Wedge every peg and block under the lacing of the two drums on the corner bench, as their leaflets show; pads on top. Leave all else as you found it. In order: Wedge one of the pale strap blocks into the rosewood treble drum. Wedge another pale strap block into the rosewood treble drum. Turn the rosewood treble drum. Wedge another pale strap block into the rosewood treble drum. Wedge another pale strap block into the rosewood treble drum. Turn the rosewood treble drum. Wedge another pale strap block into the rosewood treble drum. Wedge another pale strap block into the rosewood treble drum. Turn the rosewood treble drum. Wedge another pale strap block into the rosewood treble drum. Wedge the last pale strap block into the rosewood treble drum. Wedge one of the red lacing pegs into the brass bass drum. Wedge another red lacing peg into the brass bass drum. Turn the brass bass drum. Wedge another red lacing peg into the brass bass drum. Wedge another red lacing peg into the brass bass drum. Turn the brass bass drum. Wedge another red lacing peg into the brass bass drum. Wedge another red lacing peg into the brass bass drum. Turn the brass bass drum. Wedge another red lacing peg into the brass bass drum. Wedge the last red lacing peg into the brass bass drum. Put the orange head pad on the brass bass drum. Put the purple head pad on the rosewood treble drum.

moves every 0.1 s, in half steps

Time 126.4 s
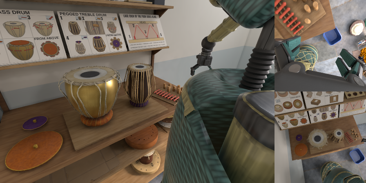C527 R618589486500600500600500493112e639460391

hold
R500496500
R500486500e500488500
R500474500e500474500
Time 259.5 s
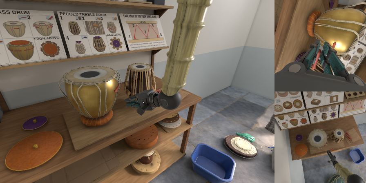C527 R493591398434543562466410526013e547448345

R416468439522506517500e474522471
R414468445521508518500e476526489
R413470448521512518500e476534502
R409468451520514520500e474542514
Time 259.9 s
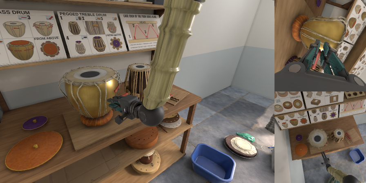C527 R472583384435522573481403512013e542453341

R408468455519516522500e467550509
R410468462519518524500e463556508
R422474469516518521500e467556513
R440480478512514515500e474544501
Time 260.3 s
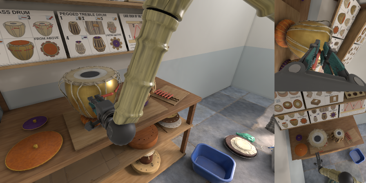C527 R454577376444504583497400502013e535464343

R467488490507506509500
hold
hold
hold
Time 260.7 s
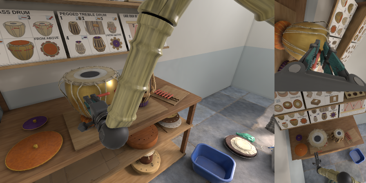C527 R452576375445500584500400500013e533467342

hold
hold
R500500500
R499500502
hold
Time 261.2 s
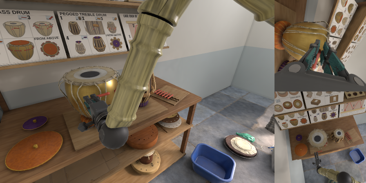C527 R452576375445500584500400500013e533467342

hold
hold
R478502490
R456504481501498503500e488528515
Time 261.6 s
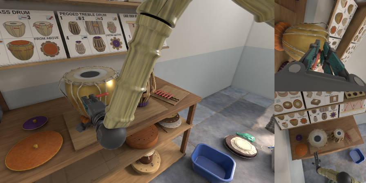C527 R449577374445500583500400500013e533468341

R442504483e489536536
R442504495e488532526
R450500507e490524509
R459498513
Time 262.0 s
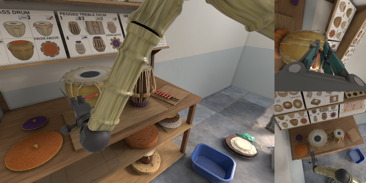C527 R437577374445499583501400499013e530475346

R471500519
R486502527
R504502525
R518500521
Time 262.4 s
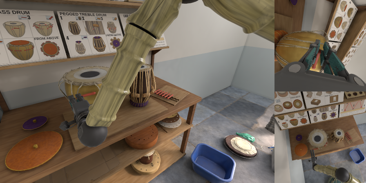C527 R435578378445499583501400500013e530477348

R532500523
R542500526
R545502529
R545502529
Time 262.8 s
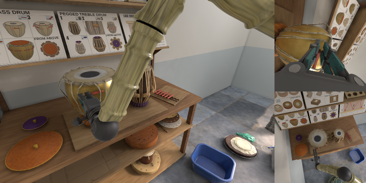C527 R444578385444499583501400500013e532473351

R540506525e511492523
R529512519
R518520515
R507524509
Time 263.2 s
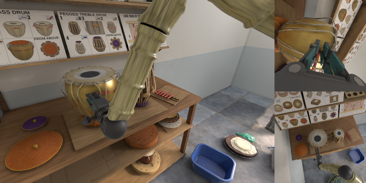C527 R449580388444499583501400500013e534473355

R500526504
R499524504
R500518506
hold
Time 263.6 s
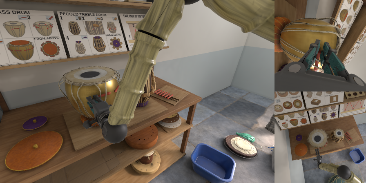C527 R450585389445498583501400498013e532477355

hold
hold
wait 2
R498502506
R497502503
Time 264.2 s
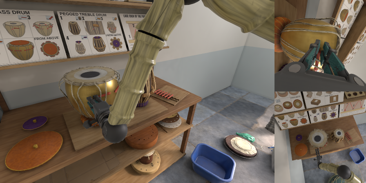C527 R450585389445499583501400499013e532477355

hold
hold
hold
hold
